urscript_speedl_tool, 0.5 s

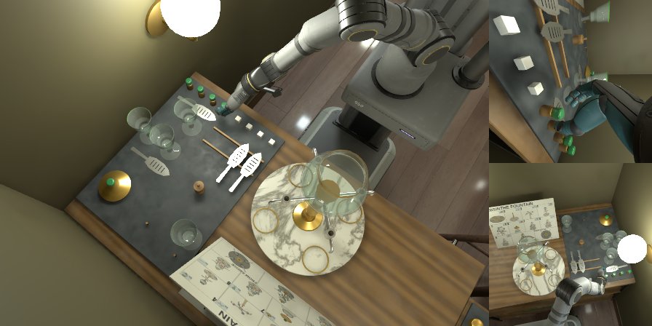R -60 979 553, -46 82 35, -61 0 -79, 40, tips 13 13 104, 20 66 106, 5 65 105. Base. Camera 1044, 0 94 34, 100 0 0

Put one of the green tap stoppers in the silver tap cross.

speedl(in_tool([0.004, 0.002, 0.024, 0.00, 0.00, 0.00]), a=5)
rq_move(128)
set_thumb([0.000, 0.000, 0.000])
set_index([0.000, 0.000, 0.000])
set_middle([0.000, 0.000, 0.000])
set_base([0.000, 0.000, 0.000])
